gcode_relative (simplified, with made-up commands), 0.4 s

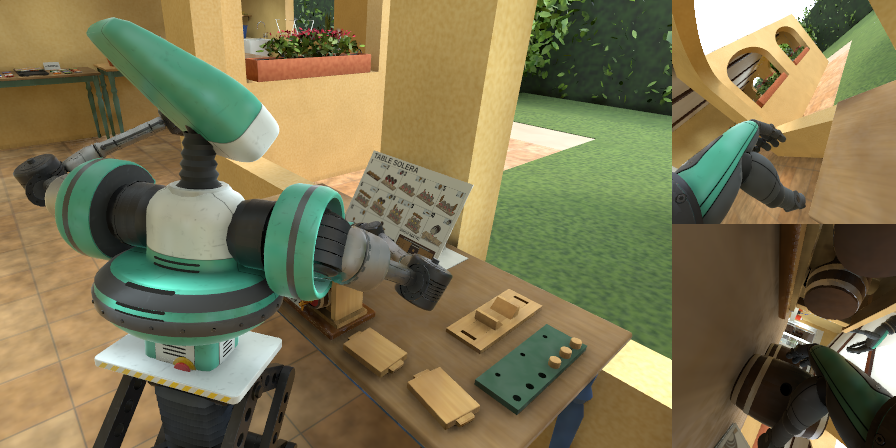R 646 -66 63, 86 37 -35, -40 92 0, 96, tips 15 -18 120, 21 112 121, 4 112 122, -13 113 119, -28 108 100. L 601 327 316, 42 13 -90, -90 -6 -43, 81, tips 15 1 125, 21 -95 126, 4 -95 126, -13 -95 122, -27 -95 107. Base. Camera -546 -429 712, 86 25 -44, 29 -96 2

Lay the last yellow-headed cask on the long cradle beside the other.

T1 G91 G1 X0.0 Y0.0 Z0.0 A0.0 B0.0 C0.0 S86.0
T1 M100 (thumb) -0.2 16.6 4.4
T1 M100 (index) 0.0 -16.0 4.4
T1 M100 (middle) 0.0 -15.5 3.5
T1 M100 (ring) 0.6 -16.5 3.3
T1 M100 (little) 0.6 -17.6 9.8
T2 G91 G1 X0.0 Y0.0 Z0.0 A0.0 B0.0 C0.0 S80.9
